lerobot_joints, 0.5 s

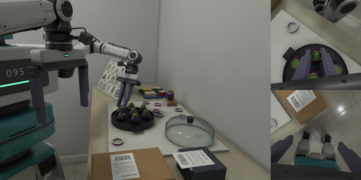R joints 109 5 -74 101 -67 102 -79, 302 41 257, 0 0 -100, 0 -100 0, 128. L joints 63 121 -71 118 125 -84 79, 209 439 122, -4 -42 -91, -100 8 0, 27. Torso joints 372. Base. Camera 707 -259 455, -49 82 -28, 85 52 2
{"right_j1.pos": 109.4, "right_j2.pos": 4.9, "right_j3.pos": -74.3, "right_j4.pos": 101.0, "right_j5.pos": -67.2, "right_j6.pos": 102.3, "right_j7.pos": -78.7, "right_grip.pos": 100, "left_j1.pos": 63.0, "left_j2.pos": 121.3, "left_j3.pos": -71.2, "left_j4.pos": 117.5, "left_j5.pos": 125.0, "left_j6.pos": -83.8, "left_j7.pos": 79.2, "left_grip.pos": 21, "t1.pos": 371.5, "forward.pos": 0.0, "left.pos": 0.0, "turn_left.pos": 0.0}

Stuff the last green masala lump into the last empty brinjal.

{"right_j1.pos": 109.4, "right_j2.pos": 4.9, "right_j3.pos": -74.3, "right_j4.pos": 101.0, "right_j5.pos": -67.2, "right_j6.pos": 102.3, "right_j7.pos": -78.7, "right_grip.pos": 100, "left_j1.pos": 62.1, "left_j2.pos": 120.6, "left_j3.pos": -74.4, "left_j4.pos": 117.9, "left_j5.pos": 123.4, "left_j6.pos": -80.3, "left_j7.pos": 78.2, "left_grip.pos": 20, "t1.pos": 371.5, "forward.pos": 0.0, "left.pos": 0.0, "turn_left.pos": 0.0}
